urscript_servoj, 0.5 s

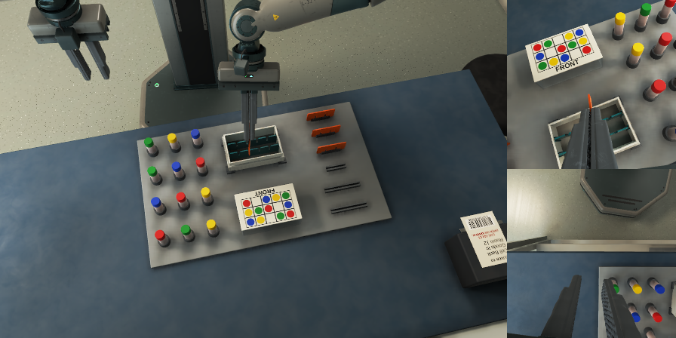R joints 109 38 -81 120 -66 100 -94, 464 -148 1054, 0 0 -100, 0 100 0, 28. L joints 115 41 -115 135 66 -71 94, 558 170 921, 50 -4 -87, -8 -100 0, 1. Torso joints 604. Base. Camera 1053 152 1791, -42 2 -91, 6 100 0
servoj([1.9093, 0.6557, -1.4094, 2.0996, -1.1492, 1.7431, -1.6396]) # right
rq_move(199) # right
servoj([2.0055, 0.7180, -2.0091, 2.3617, 1.1499, -1.2436, 1.6484]) # left
rq_move(253) # left
set_torso([0.604])
set_base([0.000, 0.000, 0.0000])

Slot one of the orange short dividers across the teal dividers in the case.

servoj([1.9080, 0.6563, -1.4096, 2.1023, -1.1505, 1.7410, -1.6380]) # right
servoj([1.9375, 0.5441, -1.9944, 2.3430, 1.1334, -1.3879, 2.0051]) # left
rq_move(255) # left
set_torso([0.605])
set_base([0.000, 0.000, -0.0001])
